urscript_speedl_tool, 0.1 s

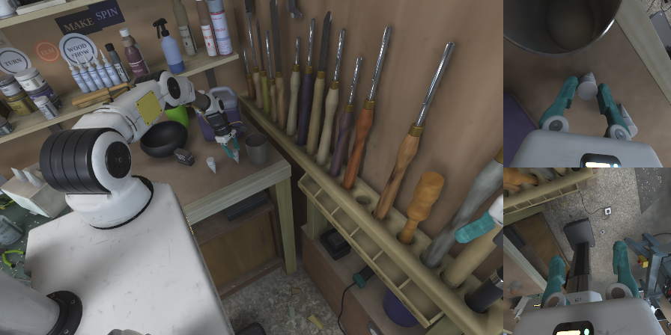R 229 316 136, 0 100 0, 45 0 -89, 72. L -173 692 805, 20 97 -12, -52 0 -86, 28. Camera 748, -10 70 71, 99 15 0

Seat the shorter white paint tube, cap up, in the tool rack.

speedl(in_tool([0.000, 0.000, 0.000, 0.00, 0.00, 0.00]), a=5) # right
rq_move(0) # right
speedl(in_tool([0.023, 0.000, -0.052, 0.00, 0.00, 0.00]), a=5) # left
rq_move(193) # left
